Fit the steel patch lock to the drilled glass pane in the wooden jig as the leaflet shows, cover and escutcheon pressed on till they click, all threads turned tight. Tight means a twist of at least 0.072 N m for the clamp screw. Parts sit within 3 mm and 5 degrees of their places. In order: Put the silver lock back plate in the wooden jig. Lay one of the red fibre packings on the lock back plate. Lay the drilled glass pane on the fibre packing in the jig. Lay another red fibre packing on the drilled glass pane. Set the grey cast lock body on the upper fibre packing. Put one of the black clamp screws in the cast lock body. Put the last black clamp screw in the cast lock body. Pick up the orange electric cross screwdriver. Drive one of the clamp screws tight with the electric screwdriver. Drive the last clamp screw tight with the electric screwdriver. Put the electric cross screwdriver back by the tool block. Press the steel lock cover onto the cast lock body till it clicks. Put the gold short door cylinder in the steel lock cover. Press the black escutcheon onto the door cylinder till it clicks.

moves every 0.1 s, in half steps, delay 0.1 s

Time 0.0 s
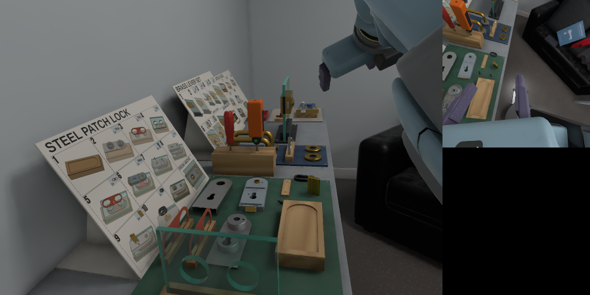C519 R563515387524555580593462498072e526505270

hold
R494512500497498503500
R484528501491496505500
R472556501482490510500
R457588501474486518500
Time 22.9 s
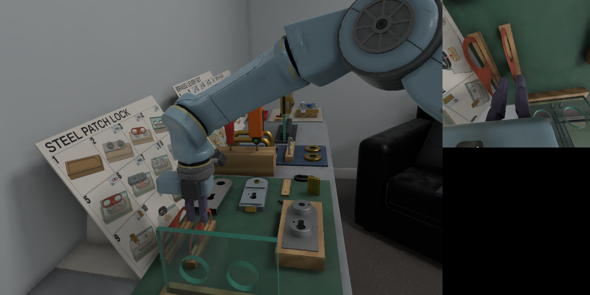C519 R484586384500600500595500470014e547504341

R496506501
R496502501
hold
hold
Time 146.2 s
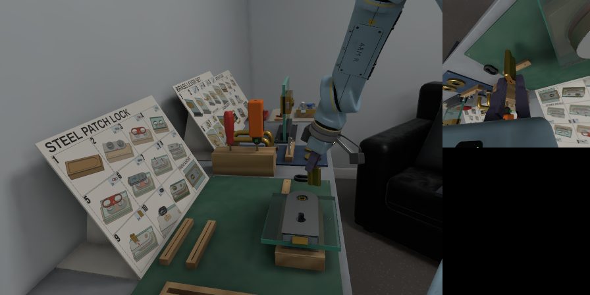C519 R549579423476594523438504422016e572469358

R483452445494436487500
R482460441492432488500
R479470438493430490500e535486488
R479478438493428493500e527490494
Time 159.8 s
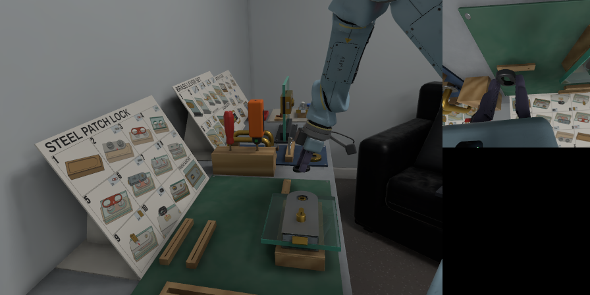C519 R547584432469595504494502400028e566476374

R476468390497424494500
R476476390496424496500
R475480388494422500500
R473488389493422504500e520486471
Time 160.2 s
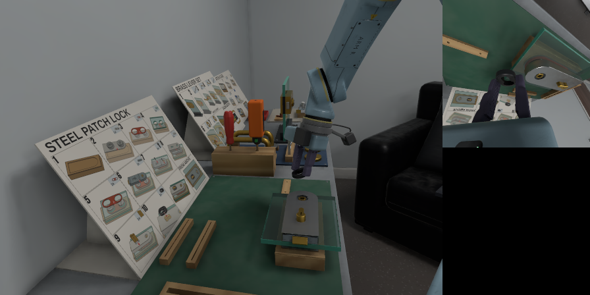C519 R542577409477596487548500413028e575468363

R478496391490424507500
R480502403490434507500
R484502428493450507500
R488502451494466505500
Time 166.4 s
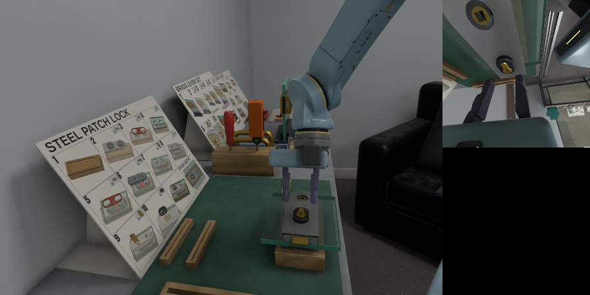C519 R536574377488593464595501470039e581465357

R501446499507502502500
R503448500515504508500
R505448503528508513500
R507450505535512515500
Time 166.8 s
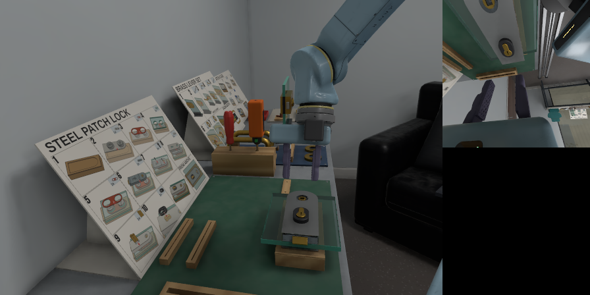C519 R536562377485594470595505468039e593460354

R504462502532510514500
R503476500523506511500
R500488500514504506500
hold
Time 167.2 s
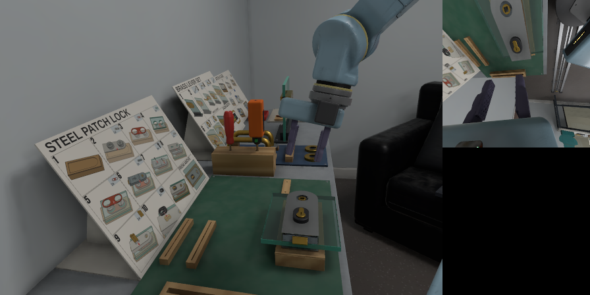C519 R537553378474596493591522465039e610457350

hold
hold
hold
hold
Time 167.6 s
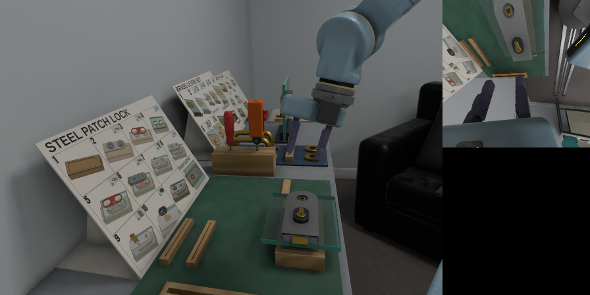C519 R537553378473596495590524464039e611457350

hold
hold
hold
hold
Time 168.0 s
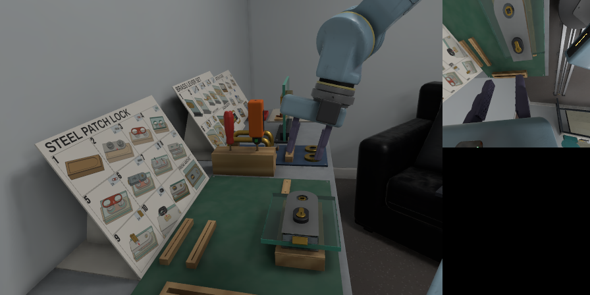C519 R537553378473596495590524465039e611457350

hold
hold
hold
hold
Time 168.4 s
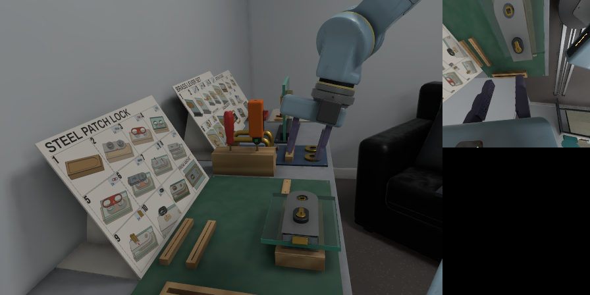C519 R537553378473596495590524465039e611457350

done
